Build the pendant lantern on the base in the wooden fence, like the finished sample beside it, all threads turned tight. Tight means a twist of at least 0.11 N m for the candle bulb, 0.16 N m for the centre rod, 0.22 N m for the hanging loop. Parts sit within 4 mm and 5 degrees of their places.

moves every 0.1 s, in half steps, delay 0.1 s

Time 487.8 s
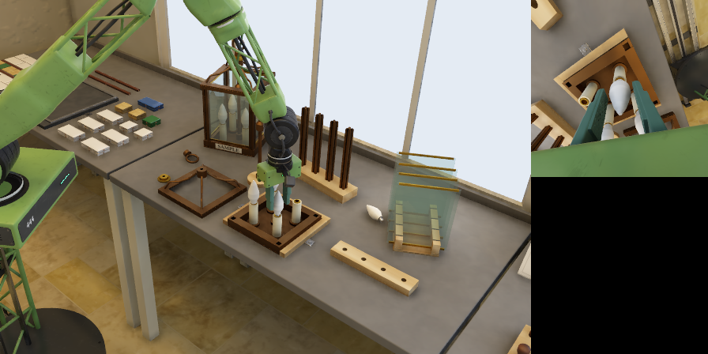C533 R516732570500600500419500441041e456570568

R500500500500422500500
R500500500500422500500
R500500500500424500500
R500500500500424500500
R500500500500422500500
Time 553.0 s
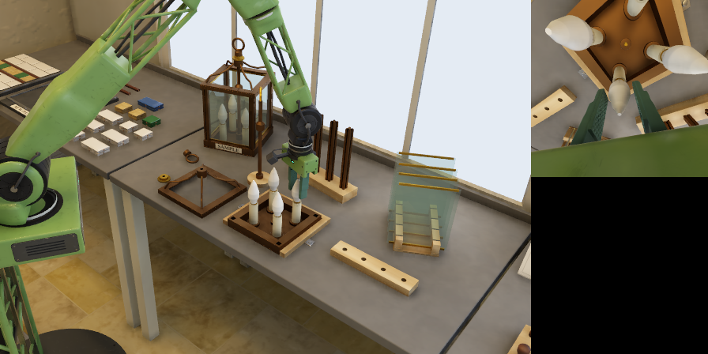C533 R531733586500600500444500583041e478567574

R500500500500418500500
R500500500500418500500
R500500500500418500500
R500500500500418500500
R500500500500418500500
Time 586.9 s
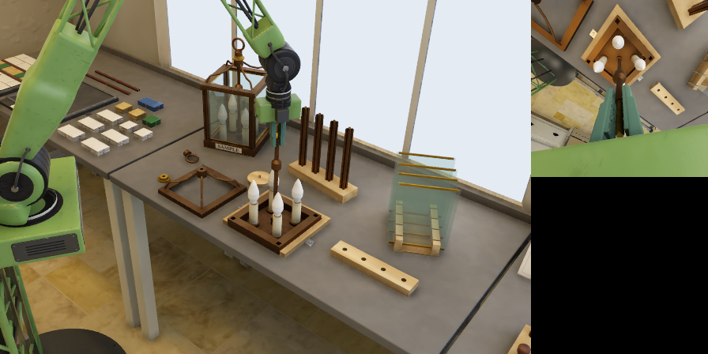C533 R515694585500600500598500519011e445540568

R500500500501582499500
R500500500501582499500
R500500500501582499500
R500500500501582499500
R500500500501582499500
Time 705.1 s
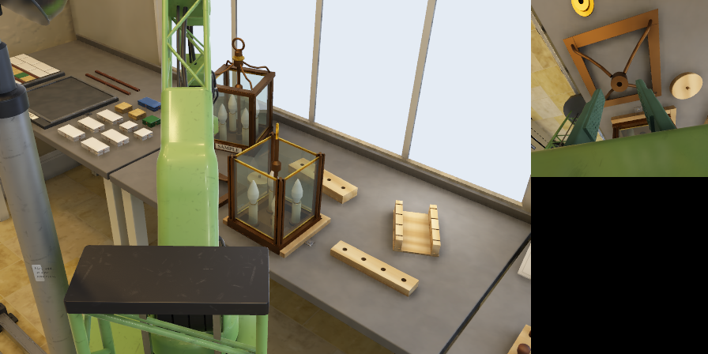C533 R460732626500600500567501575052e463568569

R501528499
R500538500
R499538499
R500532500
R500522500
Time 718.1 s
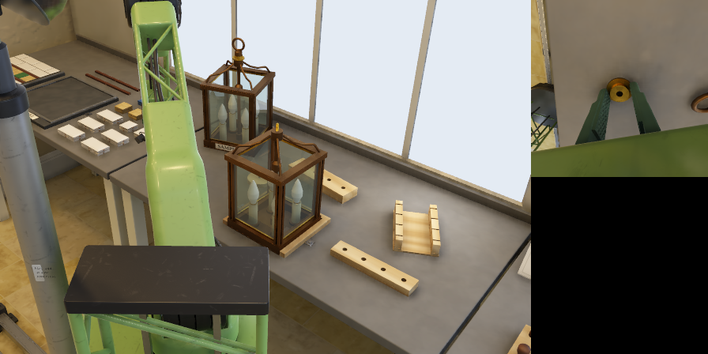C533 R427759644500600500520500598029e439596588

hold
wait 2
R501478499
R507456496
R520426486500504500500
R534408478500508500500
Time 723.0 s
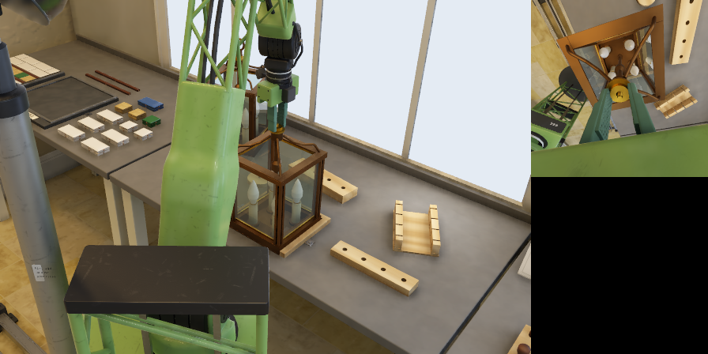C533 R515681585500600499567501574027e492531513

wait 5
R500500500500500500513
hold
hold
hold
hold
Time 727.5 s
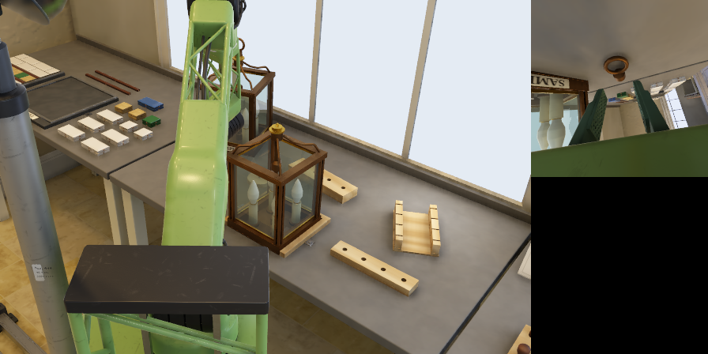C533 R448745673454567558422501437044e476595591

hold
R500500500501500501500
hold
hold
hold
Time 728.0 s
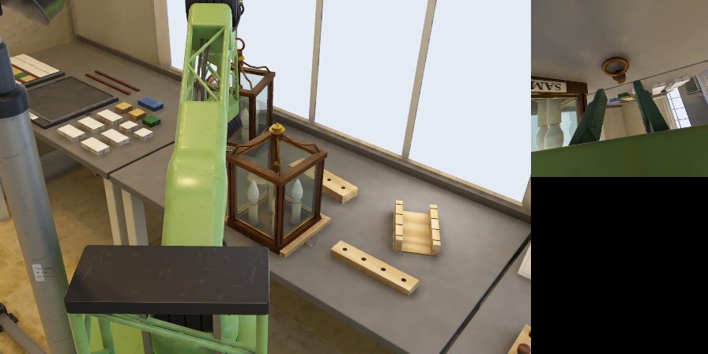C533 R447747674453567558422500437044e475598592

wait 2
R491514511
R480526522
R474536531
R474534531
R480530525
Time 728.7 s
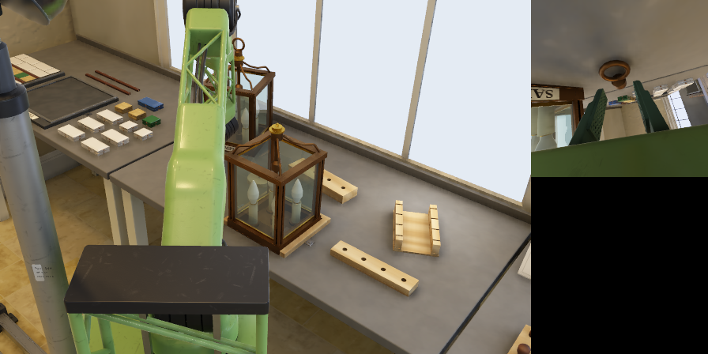C533 R443751678453567558422500437044e473603595

R486522517
R494508508
R497504503
hold
R500498500500500500476
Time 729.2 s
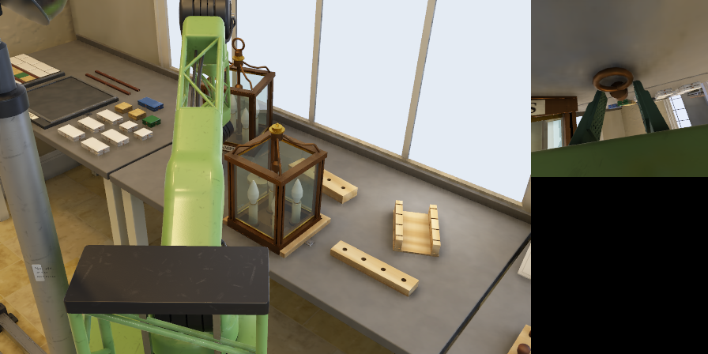C533 R440756682453567558422500437044e470608598

hold
hold
hold
hold
hold
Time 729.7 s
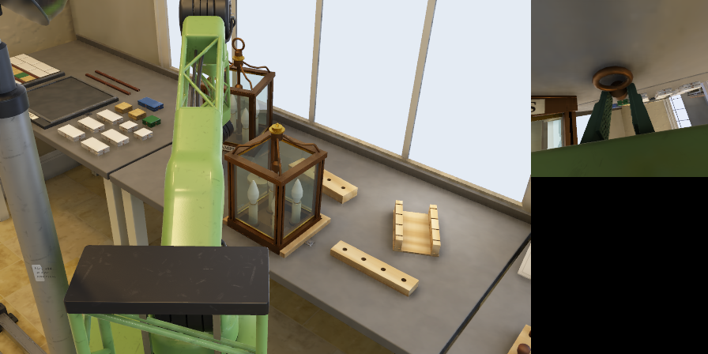C533 R440756682453567558422500437026e470608598

R500500500500500500494
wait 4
R501480499
R504456493500496500500
R513430476499490501500
R522416459494484503500
R529414447490478504500
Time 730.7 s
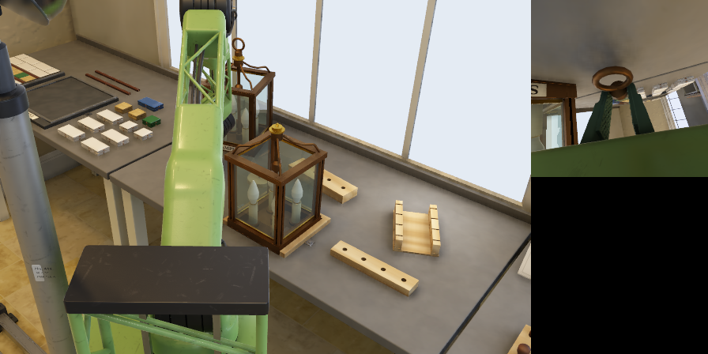C533 R441748680451567556424499435025e472601594

R532422441487474501500
R535432438486472500500
R535434436485472495500
R538438436483474491500
R541442436480474488500
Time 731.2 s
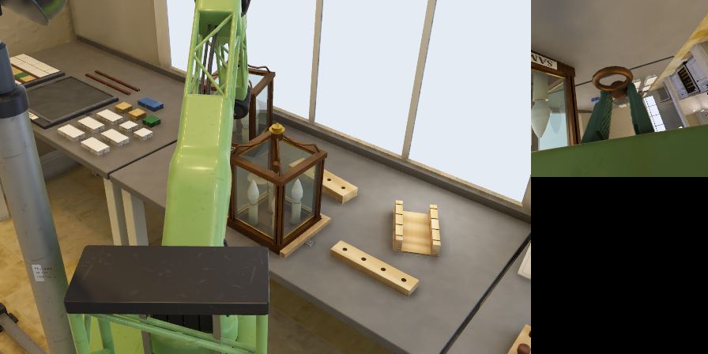C533 R450727665441572537440492420025e482583582

R542444434481474483500
R547446433481476480500
R547446430482478476500
R551450432481478471500
R552452430481478466500
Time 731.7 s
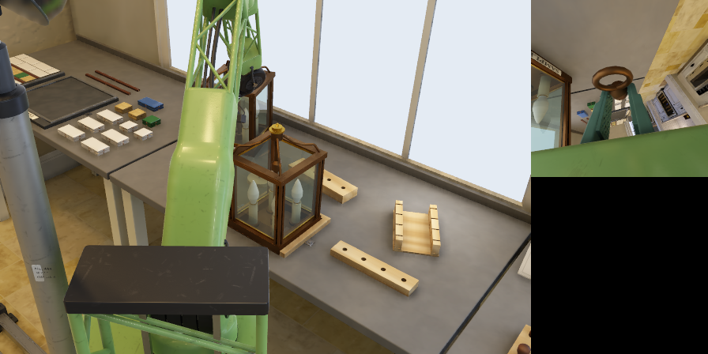C533 R461713647448585512456486411025e486568568

R555452430481480463500
R558454430481480460500
R561454430484482457500
R561456430485482453500
R562454429487484452500
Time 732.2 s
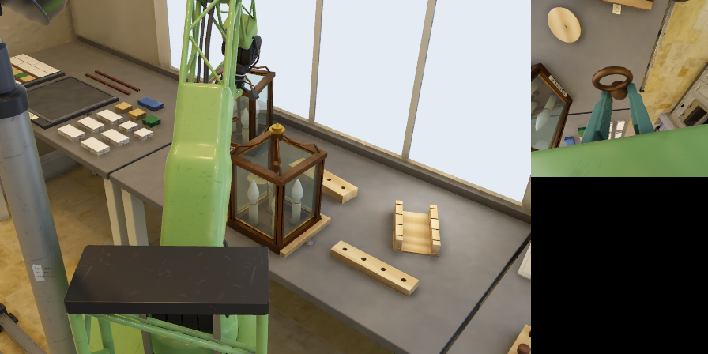C533 R476700628478597490468483407025e482555555

R564454430488484450500
R565452432491484447500
R564450433495482446500
R563448436497482448500
R563446436500480448500
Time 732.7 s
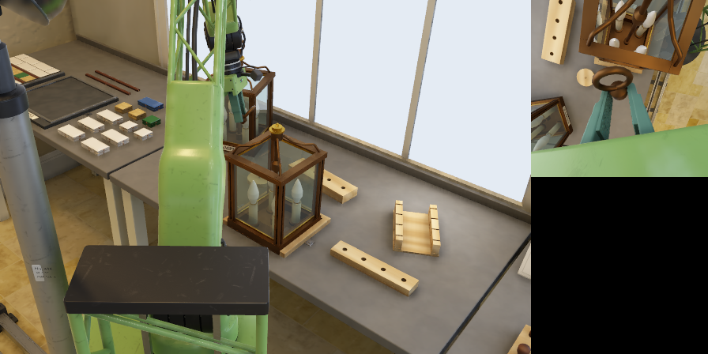C533 R493688610525595482475489404025e474544541

R563446439502480448500
R561448439504478449500
R559452440505476451500
R555460444507476455500
R548472451506478463500
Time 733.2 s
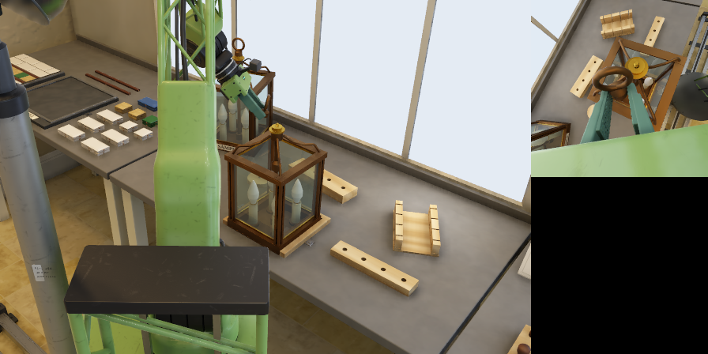C533 R509675593566575494492499400025e469536527

R533496465500482475500
R520512478497490486500
R509512492499496493500
hold
hold
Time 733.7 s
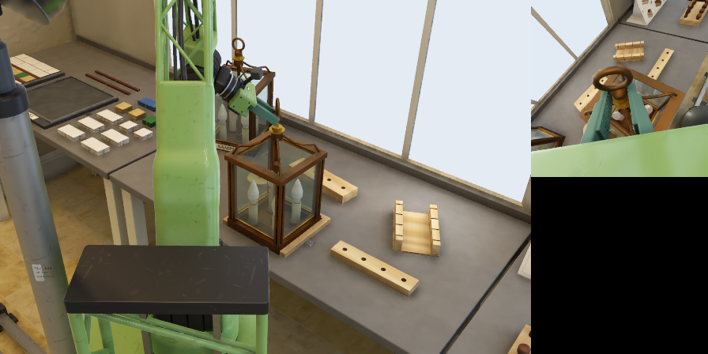C533 R517673585580560504505501400025e468535525

hold
hold
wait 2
R500502500
R499506501
R500510503
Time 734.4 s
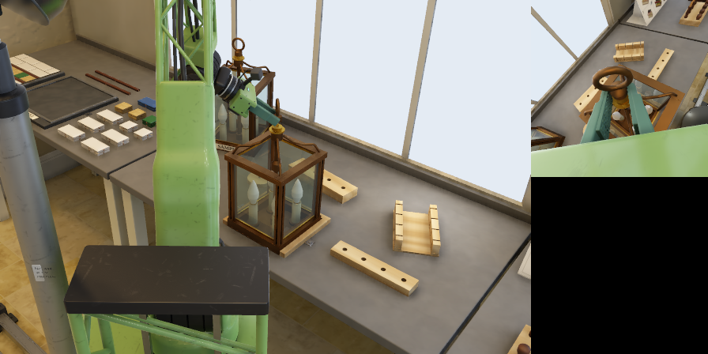C533 R517673585580560505505501400025e468535525

R499512501
R500512500
R500510500
R500510500
R500510500499500501500
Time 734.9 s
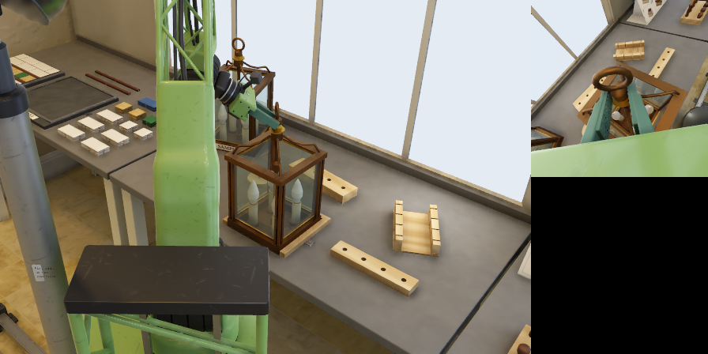C533 R517676585581559505505501400025e468536528

R500500500500500500500
hold
hold
R500500500499500501500
R500498500
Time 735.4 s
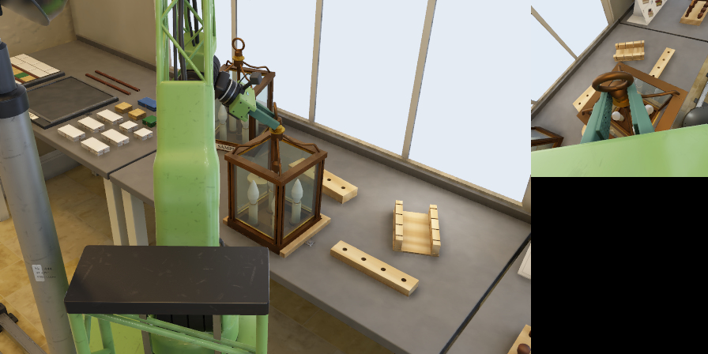C533 R517676585581559505505501400025e468536528

hold
R500496500
R500488500
R500482500
R500486500
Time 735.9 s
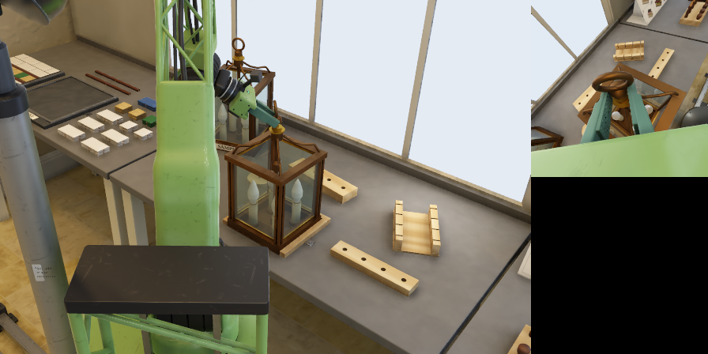C533 R517674585580559504505500400025e468536527

hold
hold
hold
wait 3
R499500499500500508500
R497502500500500517500
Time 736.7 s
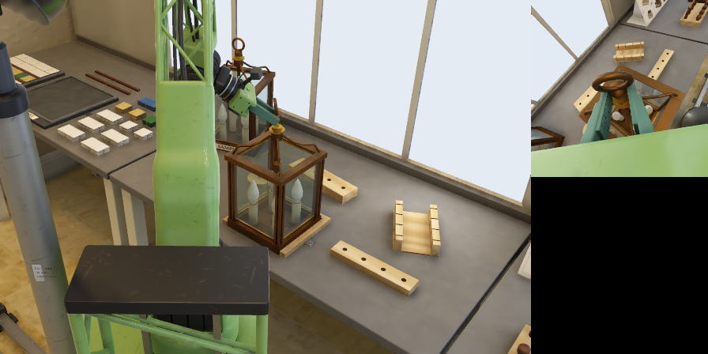C533 R517673585580560504505500400025e468535525

R499502499500500520500
R497504500500500517500
R497502500498500510500
hold
hold
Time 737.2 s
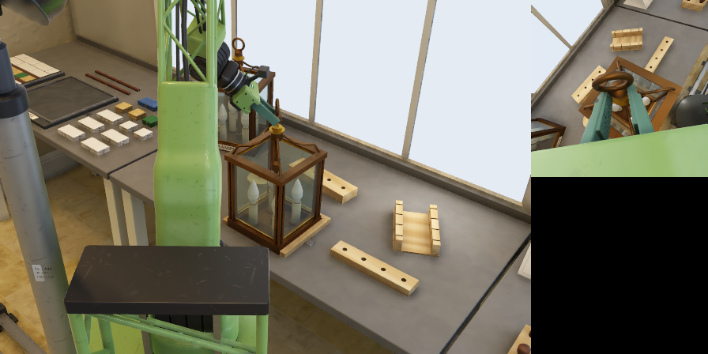C533 R516674585571570504505500400025e471532520

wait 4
R501502501
R503506503
R503510503
R501510501
R500510500
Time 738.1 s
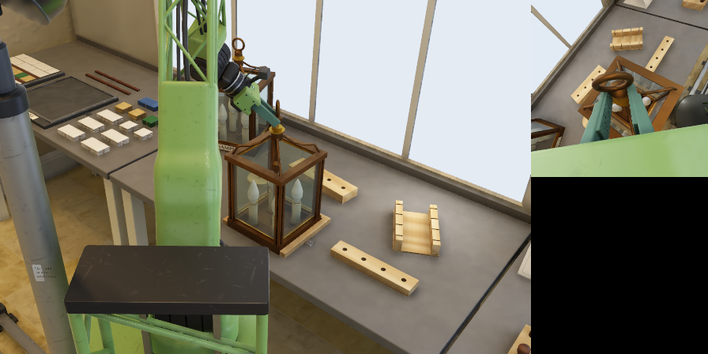C533 R517675586571570504505500400025e471533521

R500510500
R500510500
R500500500
hold
hold
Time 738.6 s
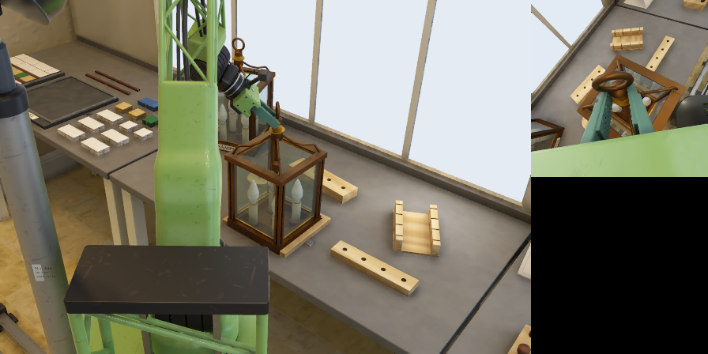C533 R517676586572570504505500400025e471534523

hold
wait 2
R500490500
R500482500
R500484500
R500494500
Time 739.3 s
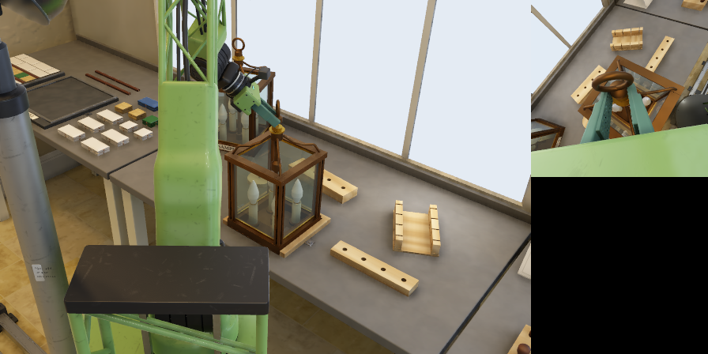C533 R517675585571570504505500400025e471533521

hold
hold
hold
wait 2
R500502500
R501506499
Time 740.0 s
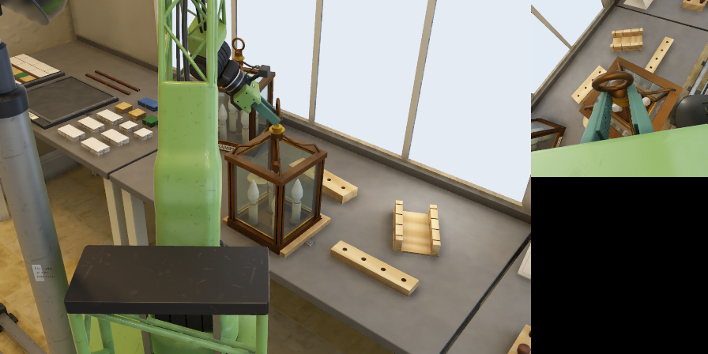C533 R517674585571570504505500400025e471532520

R501510496
R500510497
R500508500
R500508500
R500508500
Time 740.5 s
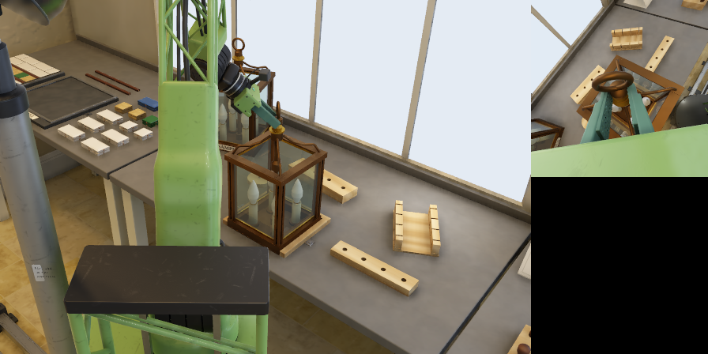C533 R517676585571570504505500400025e472533522

R500508500
hold
R500500500
hold
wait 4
R501500499500500500530
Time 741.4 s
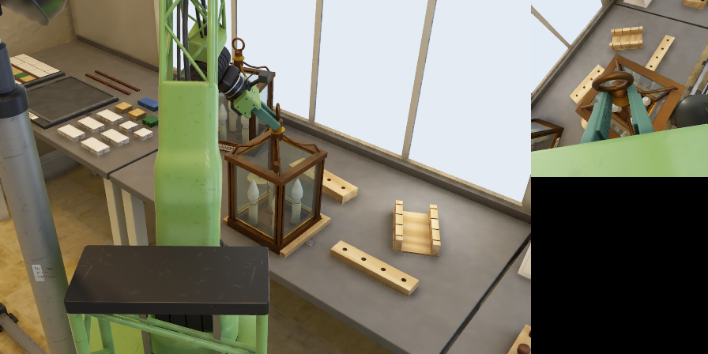C533 R517677585571570504505500400025e471534523

hold
hold
hold
hold
R499500501496496507500
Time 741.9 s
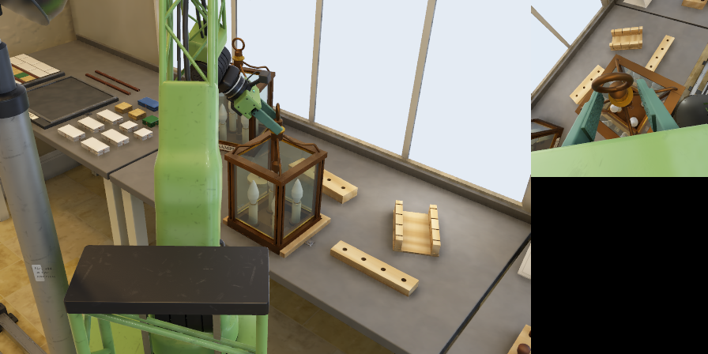C533 R517677585571570504505500400056e472534523

R499498501490490518500
R500494500485484525500
R500494500482478528500
R497494500482476531500
R496494499484478529500
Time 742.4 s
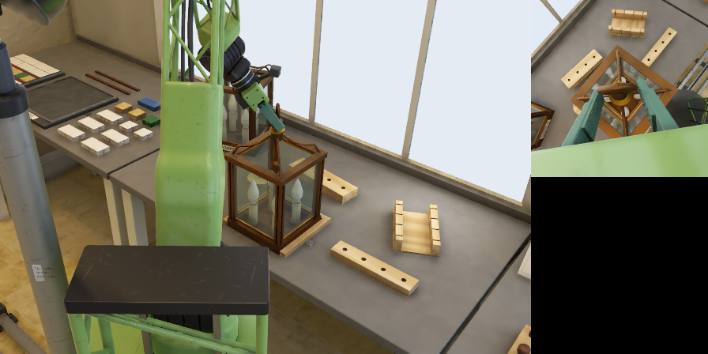C533 R517676585556583503519491402056e476531516

R497494500485478528500
R497496500487478527500
R499494499488478528500
R496492501491476528500
R497492500492476527500
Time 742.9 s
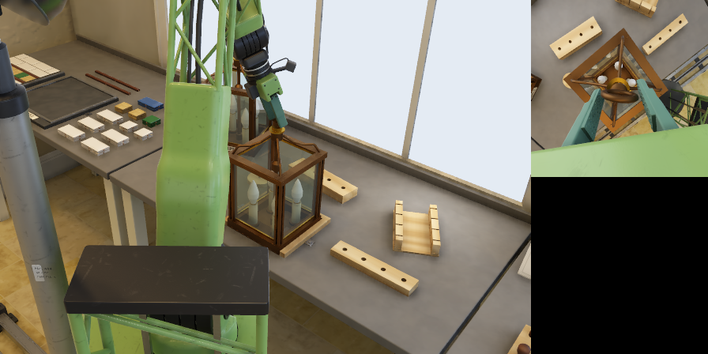C533 R516675585532595502542487410056e482528509

R496492499492476527500
R494492500492476527500
R494492500495474527500
R496492499495466524500
R499494499497456520500
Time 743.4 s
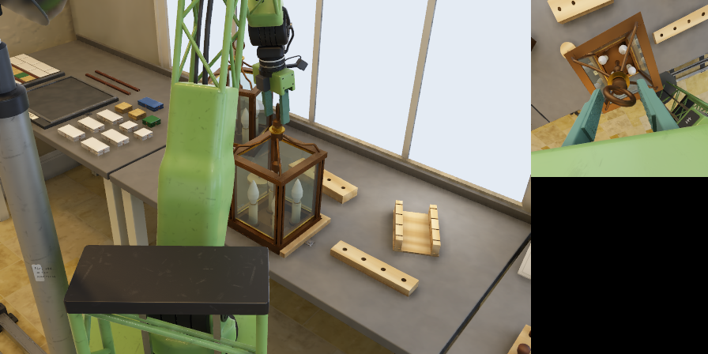C533 R515672585508600501564496423056e487527506

R499498501496444513500
R500498500497434506500
R500500500499428501500
R499500499500424500500
R500500500500424500500
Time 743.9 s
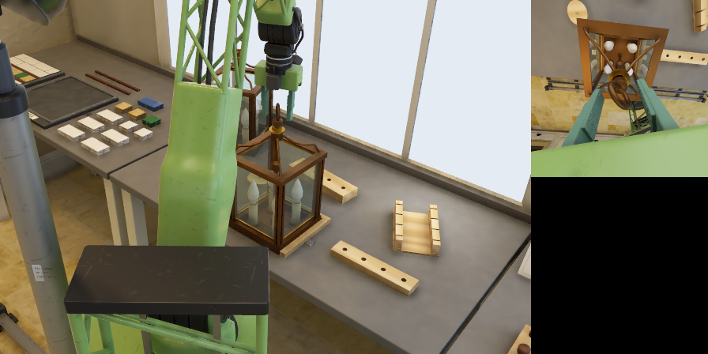C533 R515672585500600500595500470056e490527506

R500500500500424500500
R500500500500424500500
R500500500500424500500
R500500500500424500500
R500500500500424500500
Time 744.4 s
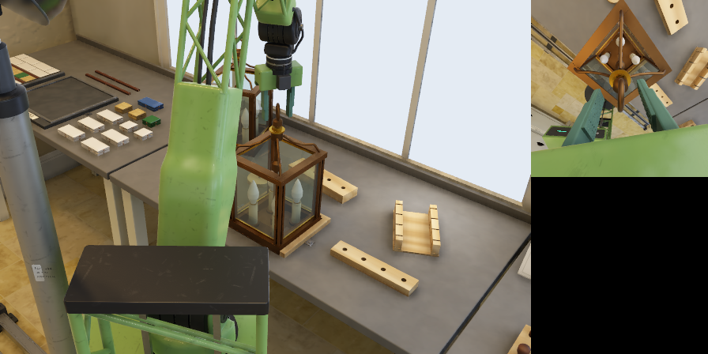C533 R514672585500600500592500540056e490527506

R500500500500424500500
R500500500500424500500
R500500500500424500500
R500500500500424500500
R500500500501424499500
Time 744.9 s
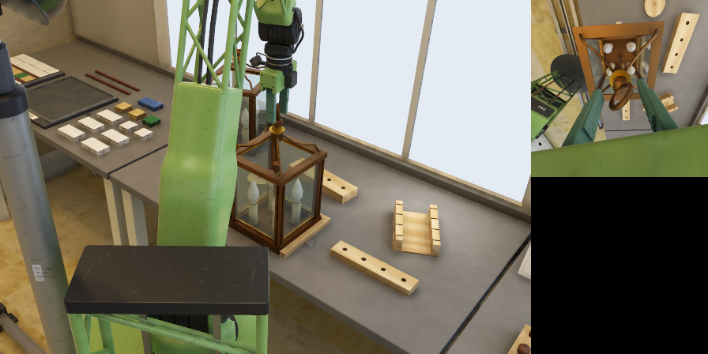C533 R514672585500600500544500590056e490527506

R500500500501424499500
R500500500500424500500
R500500500500424500500
R500500500500424500500
R499498499500424500500
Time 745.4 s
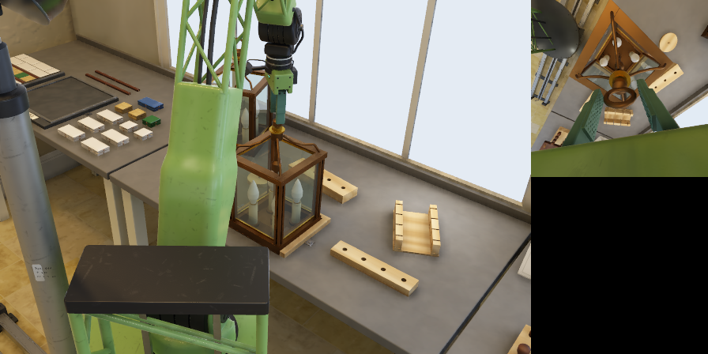C533 R515672585500600500474500597056e490527506

R500500500500424500500
R500500500500426500500
R500500500500438500500
R500500500500452500460
R500500500500472500460
